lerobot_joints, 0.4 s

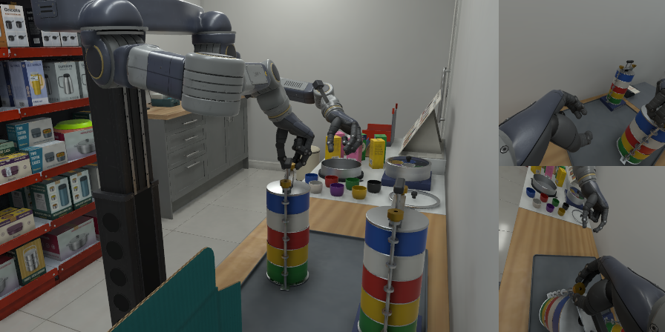R joints 19 84 -96 111 60 -64 46, 365 55 286, -7 -9 -99, 60 79 -11, 18, tips 15 31 124, 23 63 125, 6 64 125, -10 43 56, -22 41 51. L joints 89 68 -100 94 122 -48 -15, 451 249 286, -9 -70 -70, -97 21 -9, 32, tips 15 -23 124, 23 -70 125, 6 -70 125, -10 -41 66, -21 -39 59. Torso joints 781. Base. Camera 660 -882 575, -38 88 -29, 92 39 -2
{"right_j1.pos": 18.8, "right_j2.pos": 83.6, "right_j3.pos": -96.1, "right_j4.pos": 111.3, "right_j5.pos": 60.2, "right_j6.pos": -63.9, "right_j7.pos": 46.0, "right_grip.pos": 19, "right_thumb_x.pos": 14.8, "right_thumb_y.pos": 30.7, "right_thumb_z.pos": 123.9, "right_index_x.pos": 23.4, "right_index_y.pos": 63.4, "right_index_z.pos": 125.3, "right_middle_x.pos": 5.7, "right_middle_y.pos": 63.8, "right_middle_z.pos": 125.2, "right_ring_x.pos": -9.9, "right_ring_y.pos": 42.9, "right_ring_z.pos": 56.1, "right_little_x.pos": -21.6, "right_little_y.pos": 41.3, "right_little_z.pos": 51.3, "left_j1.pos": 88.7, "left_j2.pos": 68.3, "left_j3.pos": -99.5, "left_j4.pos": 94.1, "left_j5.pos": 122.1, "left_j6.pos": -47.6, "left_j7.pos": -15.1, "left_grip.pos": 33, "left_thumb_x.pos": 15.1, "left_thumb_y.pos": -23.3, "left_thumb_z.pos": 124.3, "left_index_x.pos": 23.4, "left_index_y.pos": -70.3, "left_index_z.pos": 125.4, "left_middle_x.pos": 6.5, "left_middle_y.pos": -70.2, "left_middle_z.pos": 125.0, "left_ring_x.pos": -9.9, "left_ring_y.pos": -40.6, "left_ring_z.pos": 65.7, "left_little_x.pos": -21.3, "left_little_y.pos": -38.6, "left_little_z.pos": 59.2, "t1.pos": 780.9, "forward.pos": 0.0, "left.pos": 0.0, "turn_left.pos": 0.0}

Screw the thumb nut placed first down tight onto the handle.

{"right_j1.pos": 5.9, "right_j2.pos": 80.6, "right_j3.pos": -93.7, "right_j4.pos": 110.3, "right_j5.pos": 49.6, "right_j6.pos": -92.2, "right_j7.pos": 94.0, "right_grip.pos": 3, "right_thumb_x.pos": 15.8, "right_thumb_y.pos": 35.6, "right_thumb_z.pos": 122.9, "right_index_x.pos": 23.4, "right_index_y.pos": 60.4, "right_index_z.pos": 124.4, "right_middle_x.pos": 5.7, "right_middle_y.pos": 60.8, "right_middle_z.pos": 124.2, "right_ring_x.pos": -10.0, "right_ring_y.pos": 42.7, "right_ring_z.pos": 56.4, "right_little_x.pos": -21.0, "right_little_y.pos": 40.5, "right_little_z.pos": 51.6, "left_j1.pos": 88.7, "left_j2.pos": 68.4, "left_j3.pos": -99.5, "left_j4.pos": 94.2, "left_j5.pos": 122.1, "left_j6.pos": -47.6, "left_j7.pos": -15.0, "left_grip.pos": 34, "left_thumb_x.pos": 15.2, "left_thumb_y.pos": -23.6, "left_thumb_z.pos": 124.3, "left_index_x.pos": 23.4, "left_index_y.pos": -70.4, "left_index_z.pos": 125.4, "left_middle_x.pos": 6.5, "left_middle_y.pos": -70.2, "left_middle_z.pos": 125.0, "left_ring_x.pos": -10.0, "left_ring_y.pos": -40.6, "left_ring_z.pos": 65.8, "left_little_x.pos": -21.0, "left_little_y.pos": -38.7, "left_little_z.pos": 59.2, "t1.pos": 780.2, "forward.pos": 0.1, "left.pos": -0.1, "turn_left.pos": 0.0}
